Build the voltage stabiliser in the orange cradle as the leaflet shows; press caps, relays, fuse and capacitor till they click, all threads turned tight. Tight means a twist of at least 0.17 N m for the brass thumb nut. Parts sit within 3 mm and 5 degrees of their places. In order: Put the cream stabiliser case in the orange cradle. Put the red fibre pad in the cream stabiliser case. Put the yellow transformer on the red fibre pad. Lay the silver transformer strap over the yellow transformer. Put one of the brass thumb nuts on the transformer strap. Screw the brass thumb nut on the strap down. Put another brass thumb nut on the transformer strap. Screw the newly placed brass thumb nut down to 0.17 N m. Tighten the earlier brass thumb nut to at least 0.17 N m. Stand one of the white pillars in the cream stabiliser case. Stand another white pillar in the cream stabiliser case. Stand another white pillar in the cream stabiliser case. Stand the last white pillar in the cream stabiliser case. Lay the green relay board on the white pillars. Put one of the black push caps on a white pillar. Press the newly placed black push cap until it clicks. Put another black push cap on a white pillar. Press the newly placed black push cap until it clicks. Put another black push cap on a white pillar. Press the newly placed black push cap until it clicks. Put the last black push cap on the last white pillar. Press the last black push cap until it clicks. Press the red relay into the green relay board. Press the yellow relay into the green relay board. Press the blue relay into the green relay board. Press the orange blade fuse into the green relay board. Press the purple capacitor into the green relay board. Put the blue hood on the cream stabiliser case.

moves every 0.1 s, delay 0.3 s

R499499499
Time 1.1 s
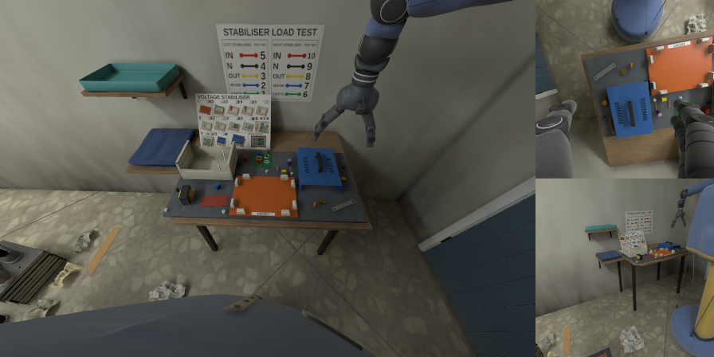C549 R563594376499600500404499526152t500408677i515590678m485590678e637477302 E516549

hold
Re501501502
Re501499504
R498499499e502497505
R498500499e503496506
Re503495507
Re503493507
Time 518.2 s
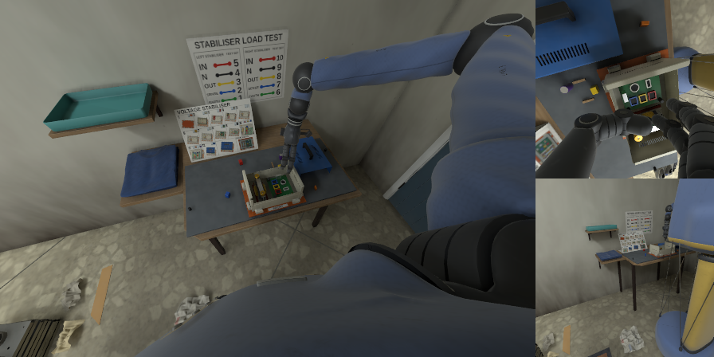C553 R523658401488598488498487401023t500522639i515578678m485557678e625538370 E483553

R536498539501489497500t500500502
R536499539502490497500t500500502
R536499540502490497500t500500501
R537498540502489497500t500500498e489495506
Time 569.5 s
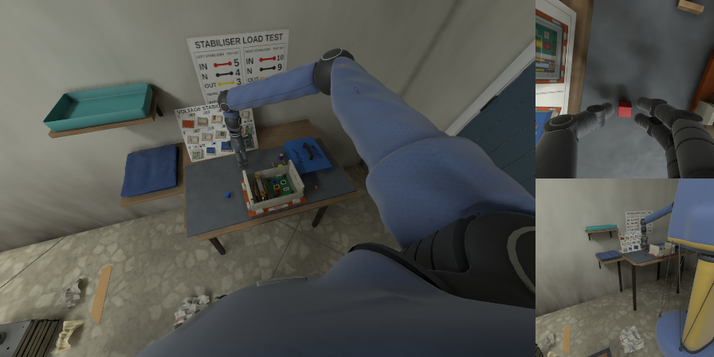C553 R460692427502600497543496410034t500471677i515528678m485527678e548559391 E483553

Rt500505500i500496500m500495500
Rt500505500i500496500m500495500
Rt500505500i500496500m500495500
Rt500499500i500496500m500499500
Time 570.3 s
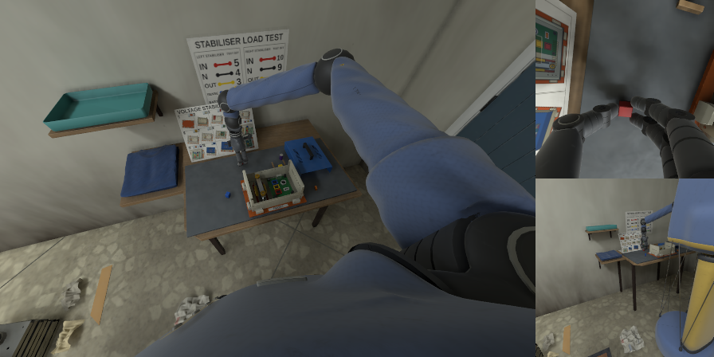C553 R460692427502600497543496410018t500479677i515519678m485519679e548559391 E483553

Rt500505499i500498499
hold
Rm500495499
hold
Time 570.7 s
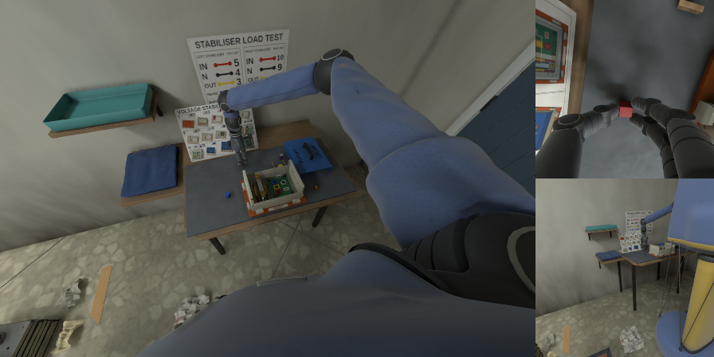C553 R460692427502600497543496410016t500481677i515519678m485519678e548559391 E483553

hold
R499488498t500507498i500495499m500493498e499494500
R499476498t500511496i500492498m500490497e500486501
R500462499t500513495i500491497m500489496e503478502
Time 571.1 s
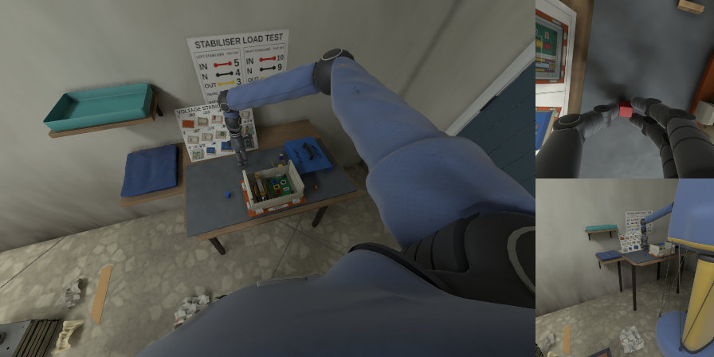C553 R460692427502600497543496410016t500480677i515519678m485519679e548559391 E483553

R500454498m500488496
R503453496500497500500t500514494i500491497m500487495
R506457491500494500500t500515494i500490497m500486495e509468499
R513468485499490499500t500517493i500489496m500485494e510464498
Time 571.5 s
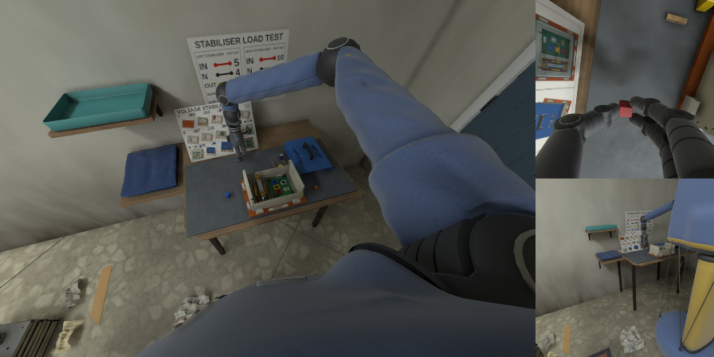C553 R461681427502600497543497410014t500481677i515517677m485518679e550553391 E483553

R519477479499485499500e515469497
R527490470499479499500t500516493e525483497
R534495464500474500500e535487496
R538498460499471500500e537488495
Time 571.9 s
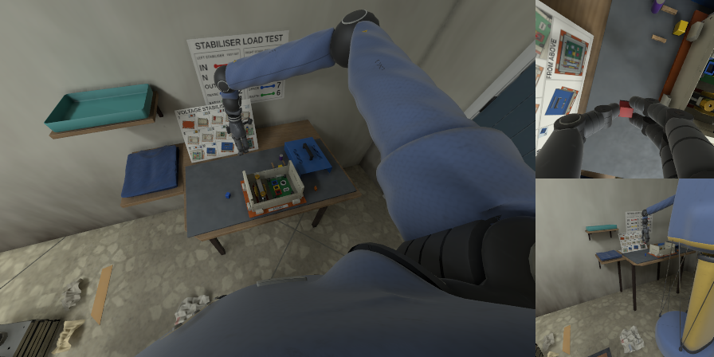C553 R464666422502600498553497415013t500482676i515516677m485518678e555540390 E483553

R539499458499470500500e538492494
R539498457499469500500e540499493
R538499457499469499500e539501493
R539499458499469499500i500492497m500484494e538496491
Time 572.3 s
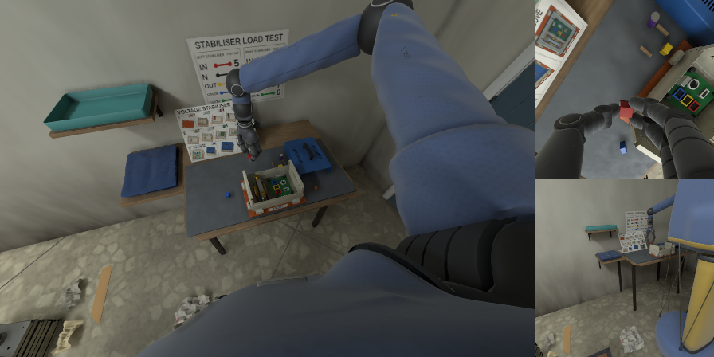C553 R479664407503600499581497442012t500482676i515516677m485518678e569531388 E483553

R539499458499470499500
R537501459499471500500
R534502462499473500500
R528510469499478499500
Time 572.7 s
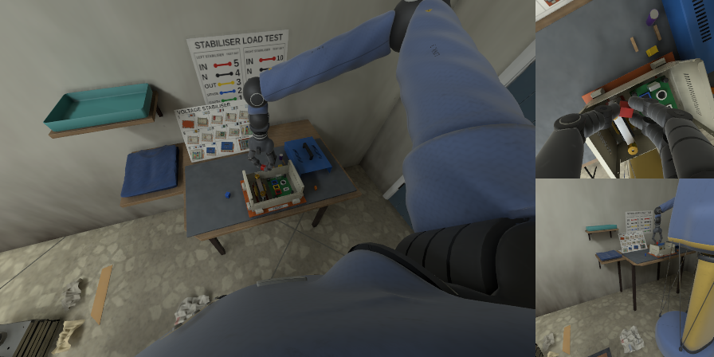C553 R495664390503600500599497483012t500482676i515515677m485518678e585529385 E483553

R521519476499483499500e515510497
R514528483499488499500e509517500
R508531490500493500500e506522501
R504527494500497500500e507528501
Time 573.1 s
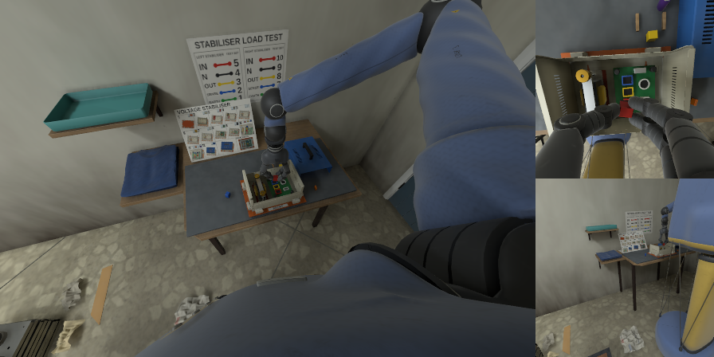C553 R508667376503600501598497520012t500482676i515515677m485518678e598529382 E483553

R501518497
R500509498
hold
hold
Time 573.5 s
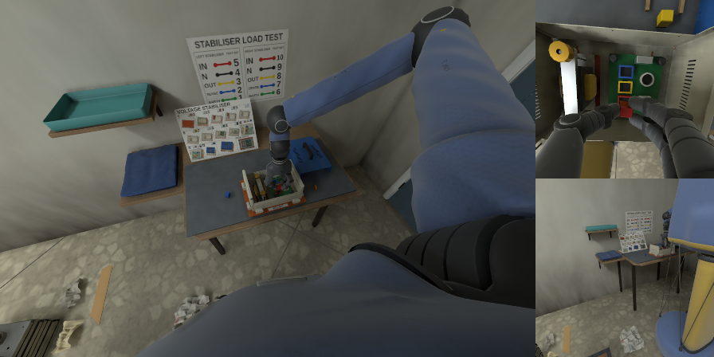C553 R512679372503600501596497529012t500482676i515515677m485518678e600537382 E483553

hold
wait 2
R499500499500497500500
R498501498500495499500
R498501498500495499500
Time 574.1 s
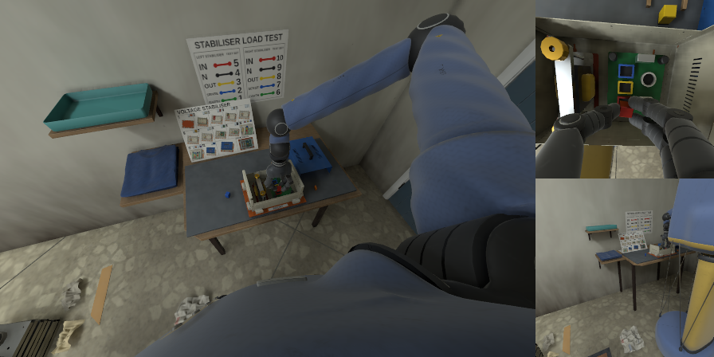C553 R512681372503600501596497529012t500482676i515515677m485518678e600540382 E483553

R497501499500495499500
R498503499
R499504498
hold
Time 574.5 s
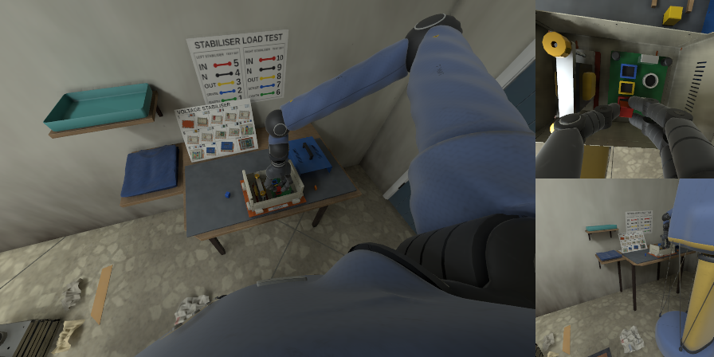C553 R512681372504600501594496534012t500482676i515515677m485518678e599540383 E483553

Rt500515494i500494498m500482493
hold
hold
R499501499
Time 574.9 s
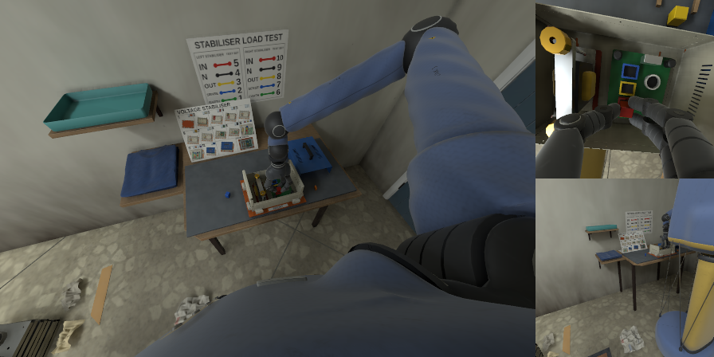C553 R511683372504600501593496536011t500483676i515515677m485519679e598541383 E483553

R499502499
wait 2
R499504499
R499507499
R500509499
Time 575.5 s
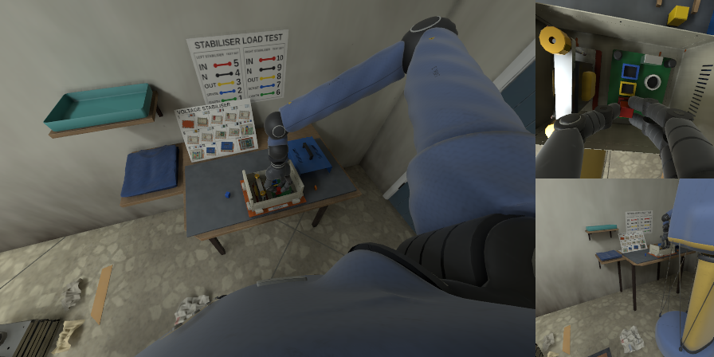C553 R511683372504600501593496536011t500483676i515515677m485519678e598541383 E483553

R500510499m500483493
R500509499t500515494i500492497m500485495
hold
hold
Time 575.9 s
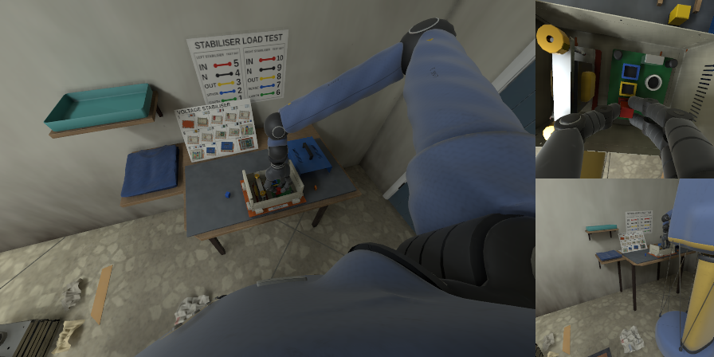C553 R511684372504600501593495536011t500483676i515514676m485519678e597542384 E483553

R501504498t500508497i500496499m500492498
R501501498t500499500i500500501m500499500
R500499498t500499500i500502500m500501500
R500496498t500498500i500503500m500503500
R500487498t500497500i500505500m500504500
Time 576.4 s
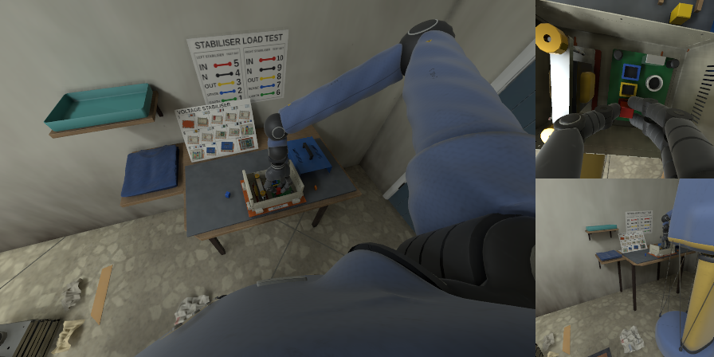C553 R511685373504600501593496536011t500483676i515514676m485519678e597543384 E483553

R500477498t500494500i500507501m500504500
R500475498i500507501
R499480499m500501500e505488497
R499489499e501491499
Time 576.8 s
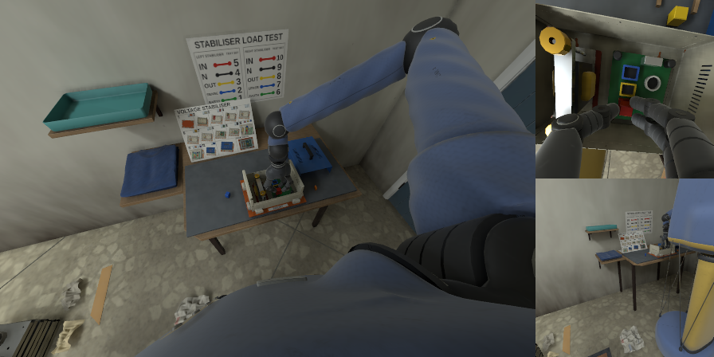C553 R512681372504600501593496536019t500479676i515518677m485523678e598541383 E483553

Rt500499501e502498499
hold
R500500499
hold
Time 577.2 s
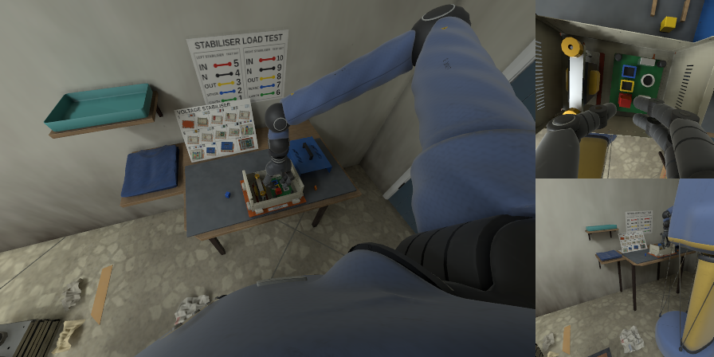C553 R512675372504600501593496536027t500475676i515523677m485525678e600536382 E483553

Ri500501501
R499494499t500497500i500504501m500503500
R499484499
R500473503m500502500
R501463509e509476493
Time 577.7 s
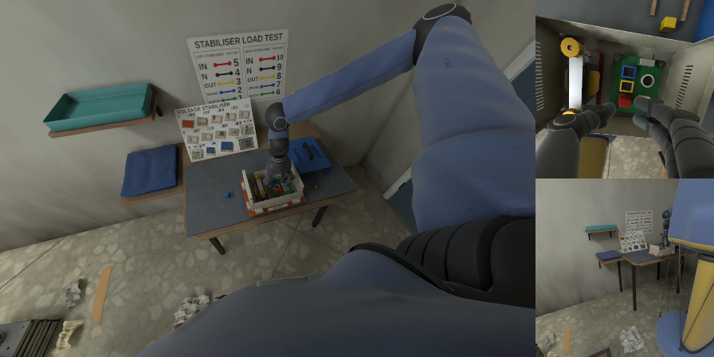C553 R512675372504600501593496536028t500474677i515524678m485525678e600536382 E483553

R501461518
R502467527500501500500
R504478535500502500500
R504486543500503500500
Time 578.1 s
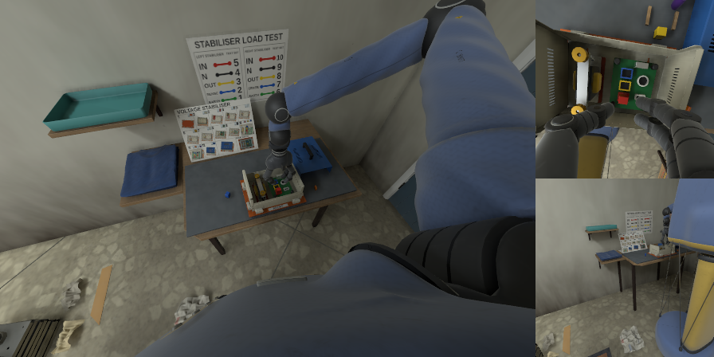C553 R512665374504600501593496536033t500471677i515527678m485527678e602530380 E483553

R504493547e503497498
R505497550500502500500e498499500
R505500548501503500500
R504503542
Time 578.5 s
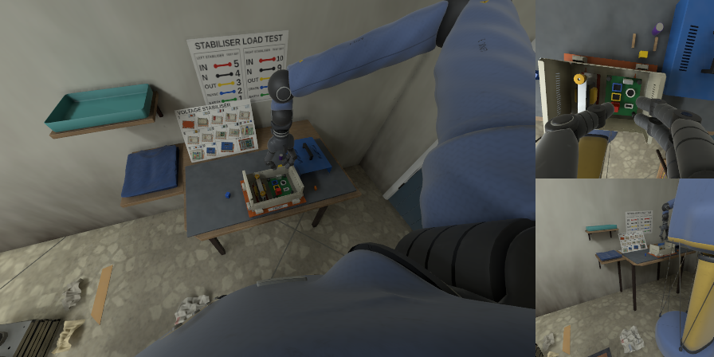C553 R514656389503600501594497534033t500471677i515527678m485527678e606524377 E483553

R503511535501502500500
R502519526
R502531516
R501541507e492523507
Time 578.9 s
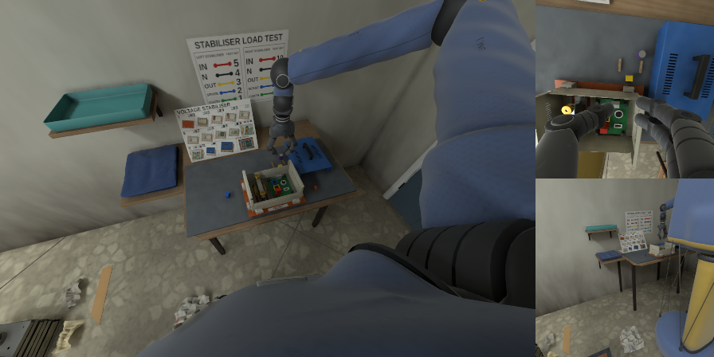C553 R516656409503600500595497531033t500471677i515527678m485527678e605524378 E483553

R500546501
R498543499
R499536498
R500525498
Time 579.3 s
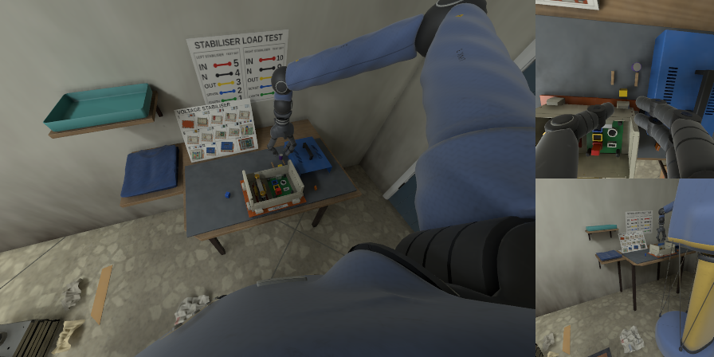C553 R517668417504600500595497530033t500471677i515527678m485527678e601531381 E483553

R500514498
R499504498
hold
hold
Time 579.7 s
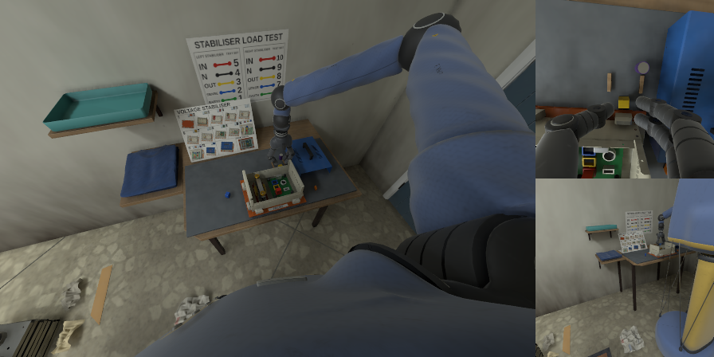C553 R517684418504600500595496530033t500471677i515527678m485527678e598540383 E483553

hold
hold
hold
hold
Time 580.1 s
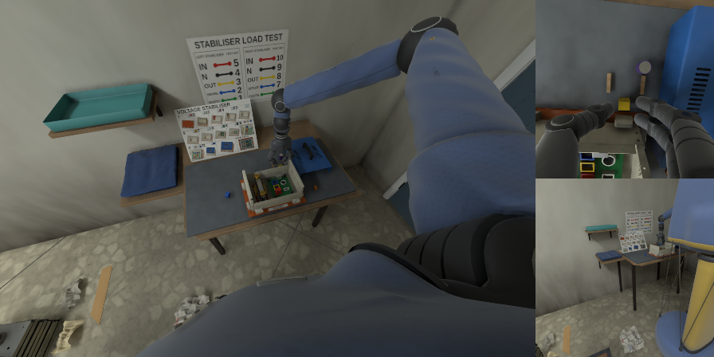C553 R517685418503600501595497530033t500471677i515527678m485527678e598541383 E483553

R499506497501499500500e503511500
R499513497501498500500e504523500
R500516497500498500500e503524500
R500513498e502516500
R499507499e501508501
R499500499
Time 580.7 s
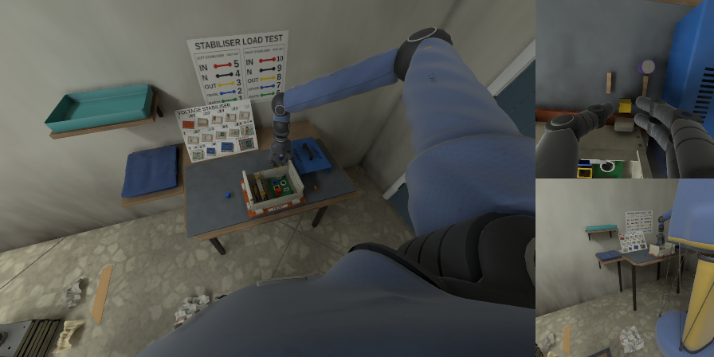C553 R517690417503600501595496531033t500471677i515527678m485527678e599547383 E483553

hold
hold
Rt500505500i500495500m500495500
Rt500506500i500494500
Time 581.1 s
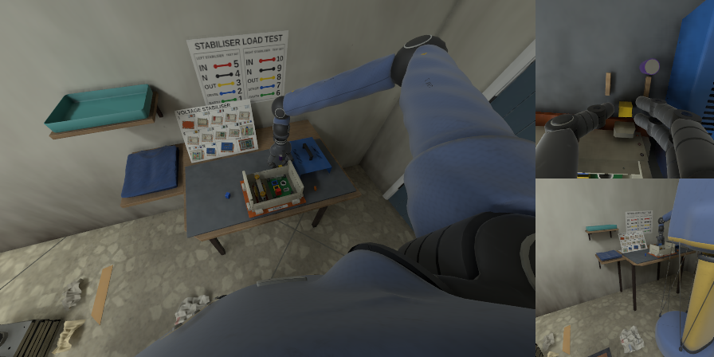C553 R517693417503600501595497532033t500471677i515527678m485527678e599550383 E483553

Rt500506500i500494500m500495500
Rt500506500i500494500m500495500
Rt500506500i500494500m500495500
Rt500506500i500494500m500495500
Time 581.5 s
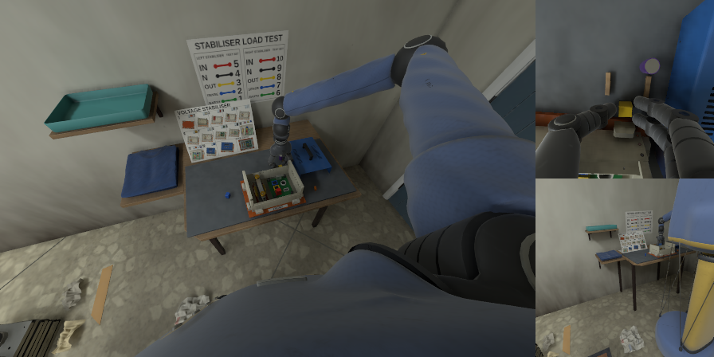C553 R517693417503600501595497532025t500476677i515523678m485523678e599550383 E483553

Rt500501500i500499500m500498500
Rt500504498i500497498m500497499
Rt500506497i500495498m500496498
Ri500495498
Rt500507498i500494499m500496499
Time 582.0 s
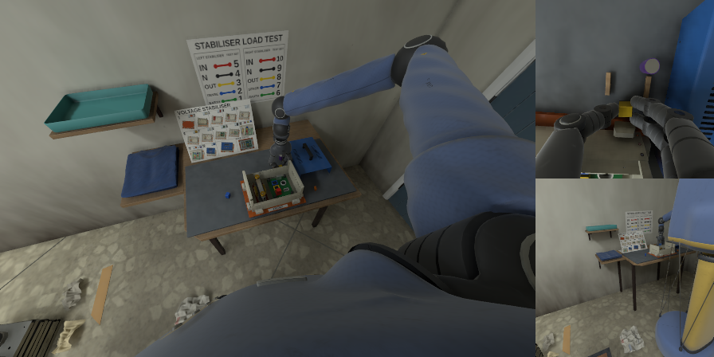C553 R517693417503600501595497532017t500480678i515519679m485520679e599550383 E483553

Rt500506498i500494498
R499496499t500508497i500493498m500494498
R500488499t500513495i500489496m500490496
R500477499t500517493i500486495m500486495
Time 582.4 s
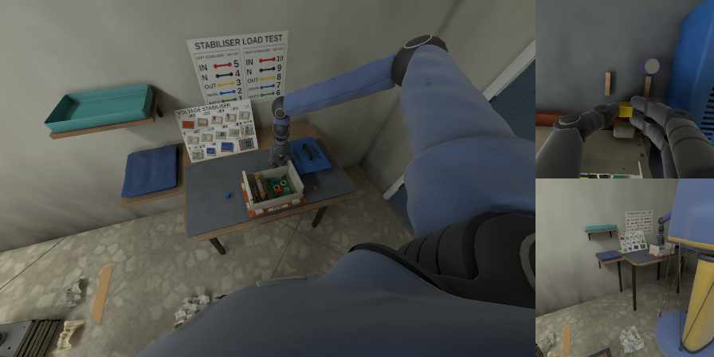C553 R517693417503600501595497532015t500481677i515519679m485519678e599550383 E483553

R500462499t500517493
R499451498i500486495
R499448496
R498453492
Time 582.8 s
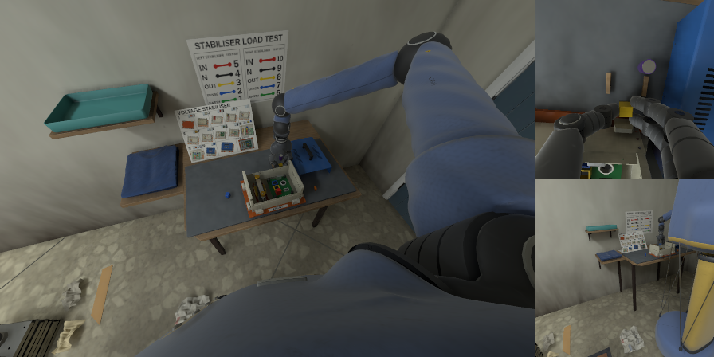C553 R517689417503600501595497532014t500482677i515518678m485519678e600547382 E483553

R496463485
R495473477
R493484467
R491491458500501500500
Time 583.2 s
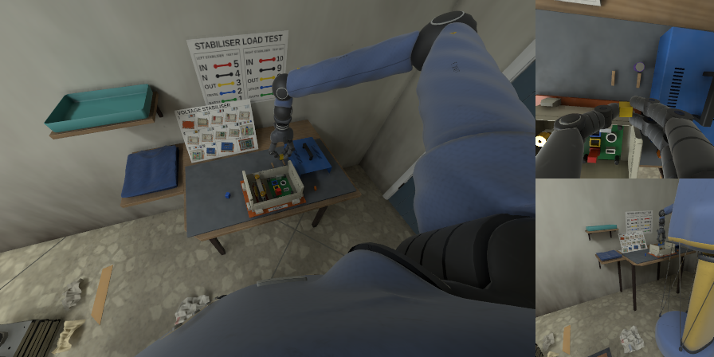C553 R517669416503600502595497532013t500482677i515518678m485518678e605537380 E483553

R490496453e501499498
R491499451499501499500e498498500
R491504455499501499500
R491509461499501500500
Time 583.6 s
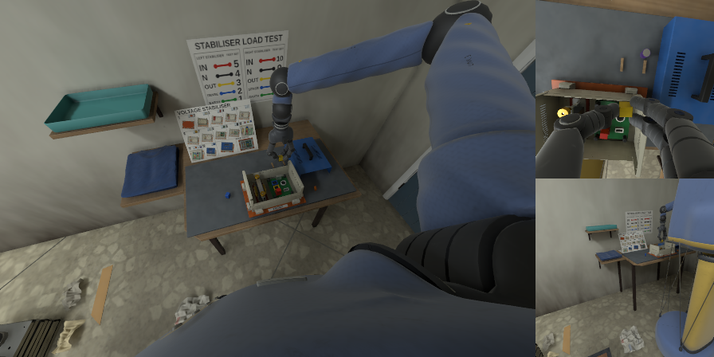C553 R514661403503600502595497531013t500482677i515518678m485518678e607534378 E483553

R494520469499501500500
R496527479
R498532489
R499533495e494520504
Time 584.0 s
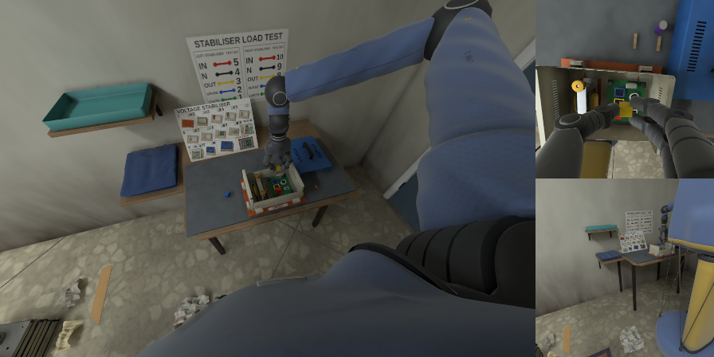C553 R510661385503600502595496530013t500482677i515518678m485518678e605533380 E483553

R499526498e498517502
R499517498e499512501
R500508498e501508500
R499500499e504504499
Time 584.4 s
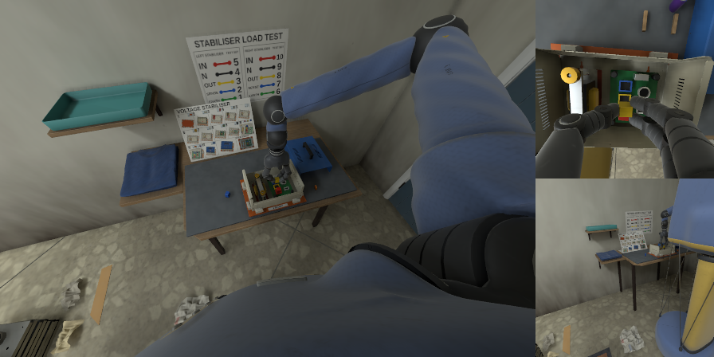C553 R510675380504600501596496529013t500482677i515518678m485518678e601541382 E483553

Re503502499
hold
hold
hold
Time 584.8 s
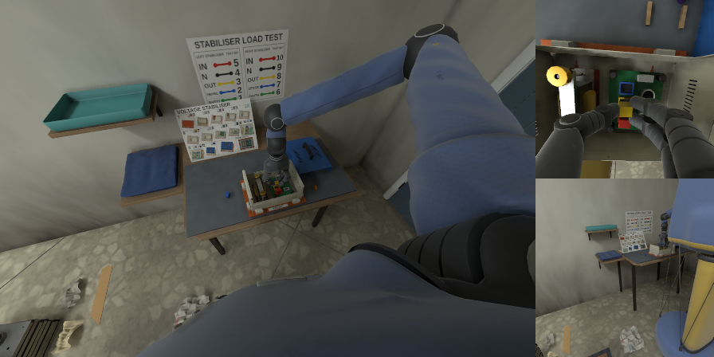C553 R510680379503600501596496529013t500482677i515518678m485518678e601545382 E483553

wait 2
R500500500500501500500
R500502500500502500500
R500504500500502500500
R500503499
